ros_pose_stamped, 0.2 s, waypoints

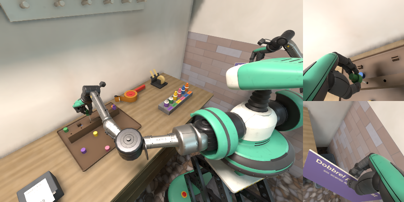R 395 -394 342, 0 0 -100, 94 -33 0, 0, tips 16 39 124, 24 52 126, 7 52 125, -10 43 56, -22 42 51. L 497 689 150, 0 1 -100, -67 -74 0, 19, tips 15 -30 124, 24 -64 126, 6 -63 125, -9 -40 59, -21 -39 53. Base. Camera -177 538 717, 72 -27 -63, -34 -94 2
right_pose: {position: {x: 0.3950, y: -0.3940, z: 0.3425}, orientation: {x: 0.817, y: 0.577, z: 0.000, w: 0.002}}
right_gripper: {position: 0.0000}
right_thumb: {thumb_x: 0.0160, thumb_y: 0.0389, thumb_z: 0.1243}
right_index: {index_x: 0.0243, index_y: 0.0518, index_z: 0.1257}
right_middle: {middle_x: 0.0071, middle_y: 0.0523, middle_z: 0.1255}
right_ring: {ring_x: -0.0101, ring_y: 0.0431, ring_z: 0.0559}
right_little: {little_x: -0.0218, little_y: 0.0416, little_z: 0.0508}
left_pose: {position: {x: 0.4966, y: 0.6886, z: 0.1499}, orientation: {x: -0.933, y: 0.359, z: 0.003, w: 0.003}}
left_gripper: {position: 0.0185}
left_thumb: {thumb_x: 0.0150, thumb_y: -0.0296, thumb_z: 0.1239}
left_index: {index_x: 0.0239, index_y: -0.0635, index_z: 0.1256}
left_middle: {middle_x: 0.0063, middle_y: -0.0627, middle_z: 0.1245}
left_ring: {ring_x: -0.0095, ring_y: -0.0397, ring_z: 0.0587}
left_little: {little_x: -0.0210, little_y: -0.0392, little_z: 0.0534}
base: {forward: 0.0000, left: 0.0000, turn_left: 0.000}

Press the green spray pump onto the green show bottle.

right_pose: {position: {x: 0.3949, y: -0.3942, z: 0.3426}, orientation: {x: 0.817, y: 0.577, z: 0.000, w: 0.001}}
right_thumb: {thumb_x: 0.0197, thumb_y: 0.0589, thumb_z: 0.1163}
right_index: {index_x: 0.0215, index_y: 0.0417, index_z: 0.1208}
right_middle: {middle_x: 0.0058, middle_y: 0.0424, middle_z: 0.1196}
right_ring: {ring_x: -0.0104, ring_y: 0.0425, ring_z: 0.0562}
right_little: {little_x: -0.0215, little_y: 0.0416, little_z: 0.0508}
left_pose: {position: {x: 0.4994, y: 0.6555, z: 0.1856}, orientation: {x: -0.929, y: 0.371, z: 0.003, w: 0.003}}
left_gripper: {position: 0.0035}
left_thumb: {thumb_x: 0.0170, thumb_y: -0.0476, thumb_z: 0.1179}
left_index: {index_x: 0.0219, index_y: -0.0525, index_z: 0.1216}
left_middle: {middle_x: 0.0061, middle_y: -0.0549, middle_z: 0.1217}
left_ring: {ring_x: -0.0096, ring_y: -0.0399, ring_z: 0.0581}
left_little: {little_x: -0.0209, little_y: -0.0402, little_z: 0.0521}
base: {forward: 0.0000, left: -0.0002, turn_left: 0.000}
